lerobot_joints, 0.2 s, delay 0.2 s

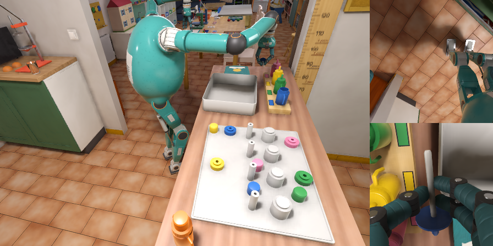R joints 75 71 -48 83 -92 101 62, 516 -377 1013, 1 1 -100, -82 57 0, 2, tips 0 -10 145, 12 9 147, -12 10 147. L joints 95 101 -63 125 -65 96 -42, 329 331 1099, 0 0 -100, 0 -100 0, 126, tips 0 75 145, 12 -74 147, -12 -74 147. Torso joints 476. Base. Camera -302 -1292 1475, 25 75 -61, 93 -36 -6
{"right_j1.pos": 74.9, "right_j2.pos": 71.3, "right_j3.pos": -47.7, "right_j4.pos": 82.5, "right_j5.pos": -91.8, "right_j6.pos": 101.4, "right_j7.pos": 62.2, "right_grip.pos": 2, "right_thumb_x.pos": 0.0, "right_thumb_y.pos": -9.7, "right_thumb_z.pos": 144.9, "right_index_x.pos": 11.5, "right_index_y.pos": 9.2, "right_index_z.pos": 146.6, "right_middle_x.pos": -11.5, "right_middle_y.pos": 9.9, "right_middle_z.pos": 146.5, "left_j1.pos": 94.7, "left_j2.pos": 100.9, "left_j3.pos": -62.8, "left_j4.pos": 124.7, "left_j5.pos": -65.2, "left_j6.pos": 96.0, "left_j7.pos": -41.5, "left_grip.pos": 100, "left_thumb_x.pos": 0.0, "left_thumb_y.pos": 75.1, "left_thumb_z.pos": 145.4, "left_index_x.pos": 11.5, "left_index_y.pos": -74.0, "left_index_z.pos": 146.6, "left_middle_x.pos": -11.5, "left_middle_y.pos": -74.0, "left_middle_z.pos": 146.6, "t1.pos": 476.2, "forward.pos": 0.0, "left.pos": 0.0, "turn_left.pos": 0.0}

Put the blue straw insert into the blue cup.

{"right_j1.pos": 75.9, "right_j2.pos": 69.9, "right_j3.pos": -48.2, "right_j4.pos": 82.1, "right_j5.pos": -92.5, "right_j6.pos": 101.6, "right_j7.pos": 61.5, "right_grip.pos": 0, "right_thumb_x.pos": 0.0, "right_thumb_y.pos": -1.2, "right_thumb_z.pos": 141.0, "right_index_x.pos": 11.5, "right_index_y.pos": 2.2, "right_index_z.pos": 144.0, "right_middle_x.pos": -11.5, "right_middle_y.pos": 2.5, "right_middle_z.pos": 143.6, "left_j1.pos": 94.7, "left_j2.pos": 100.9, "left_j3.pos": -62.8, "left_j4.pos": 124.7, "left_j5.pos": -65.2, "left_j6.pos": 95.9, "left_j7.pos": -41.5, "left_grip.pos": 100, "left_thumb_x.pos": 0.0, "left_thumb_y.pos": 75.1, "left_thumb_z.pos": 145.4, "left_index_x.pos": 11.5, "left_index_y.pos": -74.0, "left_index_z.pos": 146.6, "left_middle_x.pos": -11.5, "left_middle_y.pos": -74.0, "left_middle_z.pos": 146.6, "t1.pos": 476.2, "forward.pos": 0.0, "left.pos": 0.0, "turn_left.pos": 0.0}
